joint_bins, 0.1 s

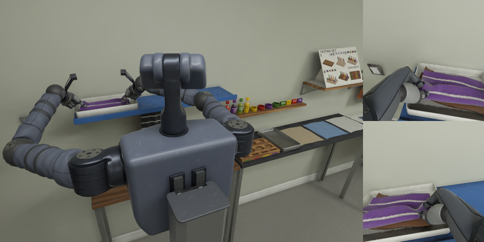R joints 90 12 -76 70 46 -61 101, 737 54 1365, 31 59 -75, 91 -41 5, 0, tips 14 41 125, 16 53 126, 6 45 62, -10 43 56, -22 42 51. L joints 79 46 -58 75 69 -56 62, 740 259 1365, 28 -60 -75, -92 -39 -4, 0, tips 15 -40 125, 16 -52 126, 7 -45 63, -10 -43 56, -22 -42 51. Torso joints 928. Base. Camera -455 174 1816, 83 -32 -45, -37 -93 -1

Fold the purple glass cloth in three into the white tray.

128 128 128 129 129 127 127 2 128 128 128 128 128 128 128 128 128 128 128 128 128 128 128 129 128 128 128 129 125 126 0 128 128 128 128 128 128 128 128 128 128 128 128 128 128 128 128 128 128 128
